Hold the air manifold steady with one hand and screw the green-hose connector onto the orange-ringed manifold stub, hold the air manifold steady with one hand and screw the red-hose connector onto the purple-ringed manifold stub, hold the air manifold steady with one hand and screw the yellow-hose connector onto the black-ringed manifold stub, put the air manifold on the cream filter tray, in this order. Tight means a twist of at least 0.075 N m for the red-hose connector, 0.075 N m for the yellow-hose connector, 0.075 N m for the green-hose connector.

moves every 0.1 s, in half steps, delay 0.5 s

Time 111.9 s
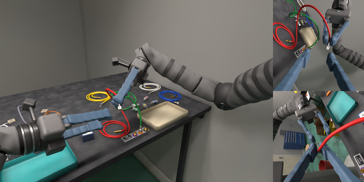C523 R484560364463544418471578556006e580561386 L476568355572521567556425463044e444520236

R546528498541486512500 L513528517516520539500
R544528500541486512500 L513528517516520539500
R540528500541486512500 L515528517516520539500
R532532502541486512500 L511530517516522539500
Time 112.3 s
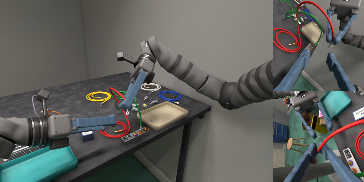C523 R491564363464561429461559571006e586562387 L478572357574531560565444449044e446518243

R522536503539488512500e519526473 L513528517516522539500
R510540507539488514500 L513528517516520537500
R502544508537488512500 L515530519516520537500
R498552508534490510500 L519536519514518531500
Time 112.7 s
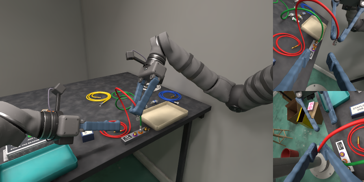C523 R499569363464574444451536579006e592564385 L481577360572543555569466436044e448516249

R495560510526492507500e497548440 L525544525511514525500
R496556508518496505500 L525542521505508516500
R498536504
hold
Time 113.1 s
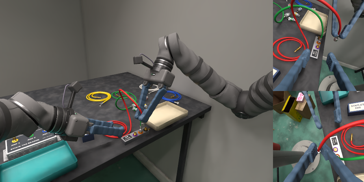C523 R501576364461583460443512581006e595569380 L483583363568553550565488425044e450515254

hold
L500500500
hold
hold
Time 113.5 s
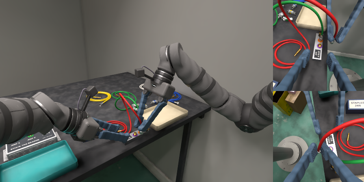C523 R501585365459586469440500580006e594576371 L487589367565559548560499420044e453517259

L506510506502500500500
L513524513
L519532515
L517530513
L512520509
L506512504
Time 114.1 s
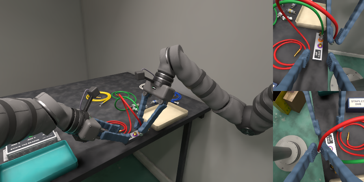C523 R501585365459586469440500580006e595577370 L487590367564559549560500420044e453517259

hold
hold
L500502500500498500460
L500502500500498500460
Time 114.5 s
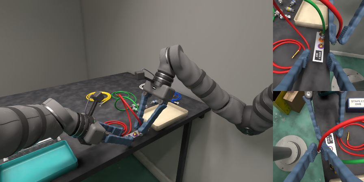C523 R501585365459586469440500580006e594577370 L490595369565559549560500420044e455521262

L498502500500500500460
hold
L500500500500500500490
L500500500498500500490
R500500500500498500500 L500500500498500500490
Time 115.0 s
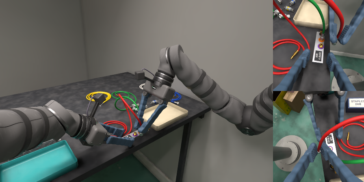C523 R501585365459586469440500580006e595577370 L490595369564558550561501421043e455521262

R494500508498492502500
R485502517498484502500
R481502525496478502500
R481504525496474502500
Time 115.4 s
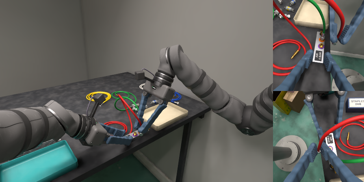C523 R501585365459586469440500580006e595577370 L490595369564558550561501421027e455522262

R483504521496474502500
R485506517496474504500e469490512
R491504512498480502500e478494507
R496502508
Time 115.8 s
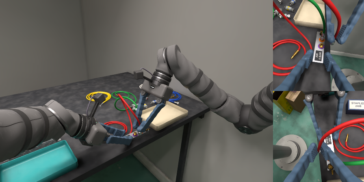C523 R499586368461585465434500575006e592575372 L490595369564559549560500420027e455521262

hold
hold
hold
hold
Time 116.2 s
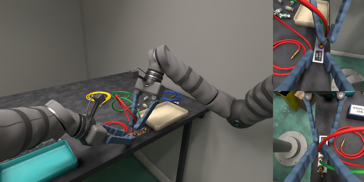C523 R496586371466583457423501564006e587573375 L490595369564559549561500420027e455521262

R500502498
R498504498
R498506498
R500506500
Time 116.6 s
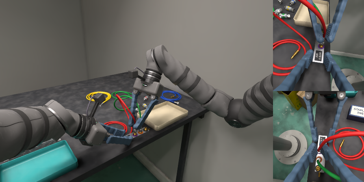C523 R496587371466584457422501562006e586573375 L490595369564559549561500420027e455521262

R500506500
R500506500500502500500
R500504500500516500500
R498502502500530500500
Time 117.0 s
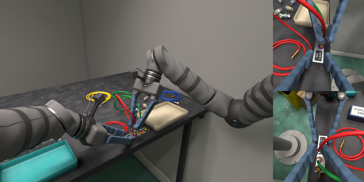C523 R496587371466584457422501562006e586573375 L490595369564559549561500420027e455521262

R498502502500540500500e518526463
R498500502500544500500e516528459
R498500502500544500500
R498500502500544500500
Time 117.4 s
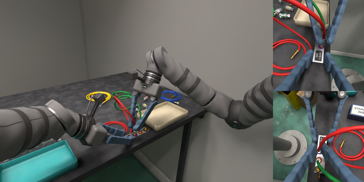C523 R496588371465584457423501564006e587574374 L490595369564559549560500420027e455521262

R498502502500538500500
R498502502500532500500e508518470
Re501512478
R500500500
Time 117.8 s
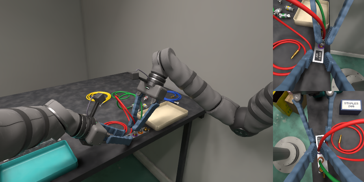C523 R496588372456584468442501582006e590579367 L490595369564559549560500420027e456521262

R500500500498502500500
hold
hold
R500500500500500500510
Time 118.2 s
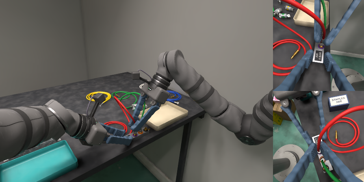C523 R495588372450584478460500592006e591581362 L490595369564559549560500420027e455521262

R500500500500500500508
hold
hold
hold
hold
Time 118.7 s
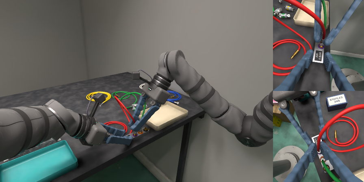C523 R495588372450584478461501592006e591582362 L490595369564559549560500420027e455521262

hold
R500502498506494492500
R500502498511486483500
R500502500515480475500
R502502502516480471500
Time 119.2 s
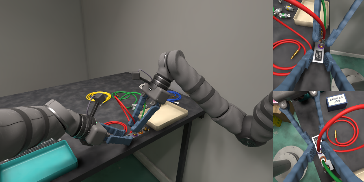C523 R495588372450584478461501592014e591582362 L490595369564559549560500420027e455521262

R504502500516480471500
R504502500515480473500
R502504500517480475500
R502504500517480475500e465436560
R502504500519478475500e463428560
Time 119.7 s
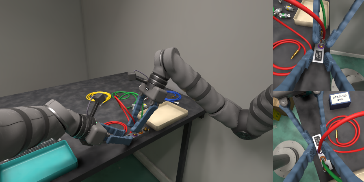C523 R495588372461590480453500588014e588575372 L490595369564559549560500420027e455521262

R502502502519480475500e461424558
R502504500519480475500e457428548
R502504500519474479500e458432540
R506502500515438487500e472450529
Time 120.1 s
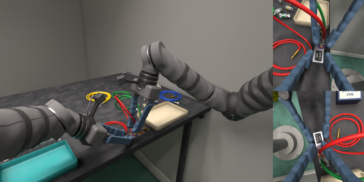C523 R496589372478597485443500582014e582565383 L490595369564559549560500420027e455521262

R508500498508398494500e491468518
R510500499502368498500e502492506
R508500496500366498500e506498502
R506500498498404498500e504500500
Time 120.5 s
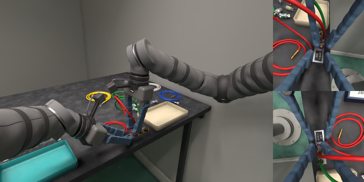C523 R496590371495600496433500574014e575552393 L490595369564559549560500420027e455521262

R502500498500450500500e502498502
R500500500
hold
hold
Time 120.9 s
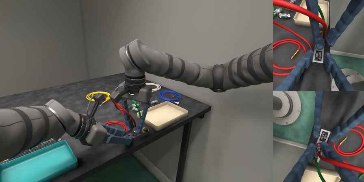C523 R497590371500600500403500523014e574548395 L490595369564559549561500420027e455521262

hold
R500500500500502500486
R500500500500508500500
R498500500500546500500
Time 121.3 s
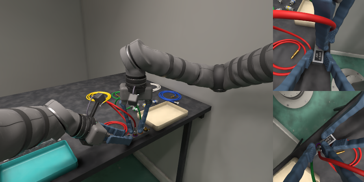C523 R498590371500600500400500491014e574548395 L490595369564559549561500420027e455521262

R494500502500590500500e497478512
R492498504500622500500e495470516
R492498506500632502500e497470516
R494498506500636502500e499468516
R494498508500636502500e499468516
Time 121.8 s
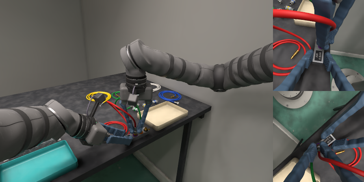C523 R498590371500600500400500499006e574547395 L490595369564559549560500420027e455521262

R496498508500636502500e501470516
R497498510500636502500e501470514
R499498510500636502500e503470514
R501498510500628500500e503472512
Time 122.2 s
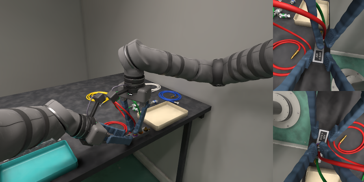C523 R496590372500600500427500568006e574542398 L490595369564559549561500420027e455521262

R502498508500590500500
hold
R500498502
hold
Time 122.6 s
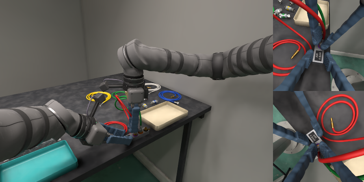C523 R496590373500600500500500600006e574537401 L490595369564559549561500420027e455521262

hold
R500498500500500500510
R500498500500492500508
R500498498500454500500
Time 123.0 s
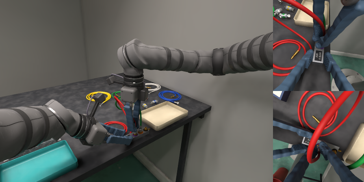C523 R496590374500600500539500592006e574535402 L490595370564559549561500421027e455521262

R498498494500410500500
R500498492500378500500e499526488
R501502490500366498500e497532486
R503502490500364498500e499532484
R504502492500364498500e499530486
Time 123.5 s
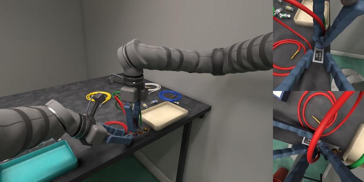C523 R496590374500600500532500595006e574535402 L490595369564559549561500421027e455521262

R506500492500364500500e503530484
R506500494500364500500e503532484
R508500494500364500500e505532482
R508500498500372498500e503530482
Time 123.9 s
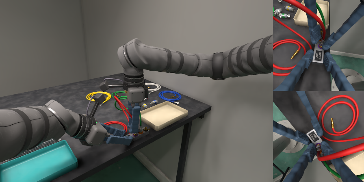C523 R496590372500600500458500591014e574540399 L490595369564559549561500420027e455521262

R506500498500410500500
hold
R502502500502486500500
hold
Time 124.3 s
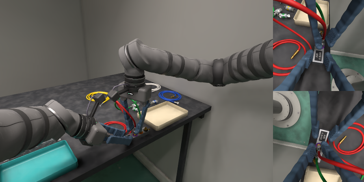C523 R497590371500600499405500530014e574545397 L490595369564559549560500420027e455521262

hold
R500500500500502500486
R500500500500510500500
R496500500500548500500
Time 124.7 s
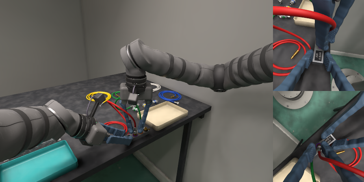C523 R498590371500600499400500491014e575548395 L490595369564559549560500420027e455521262

R494500502500590500500e497476514
R492498504500620500500e497470516
R492498504500632502500e497470516
R492498506500636502500e499470516
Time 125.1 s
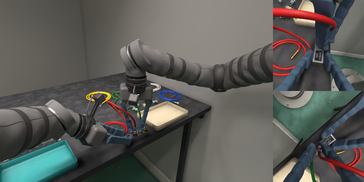C523 R498590371500600500400500492012e574548395 L490595369564559549560500420027e455521262

R494498508500636502500e499468516
R495498510500636502500e501468516
R497498510500636502500e501470514
R499498510500636500500e503472514
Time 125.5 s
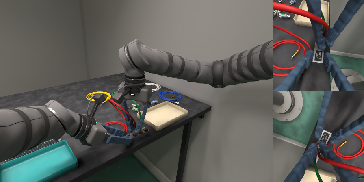C523 R497590371500600500414500551006e574544398 L490595369564559549561500420027e455521262

R501498510500628500500
R502498506500590500500
hold
R500498502
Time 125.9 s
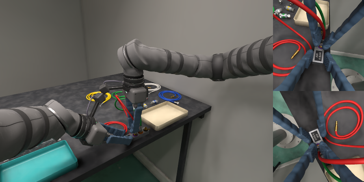C523 R496590373500600500480500598006e574538400 L490595369564559549561500420027e455521262

hold
hold
R500498502500500500510
R500498500500492500508
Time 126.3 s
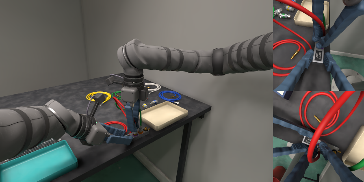C523 R496590374500600500538500593006e574534402 L490595369564559549561500420027e455521262

R500498498500454500500
R498498494500410500500e498520492
R500500492500378500500e499528488
R501502490500366500500e497532486
R503502490500364500500e499530486
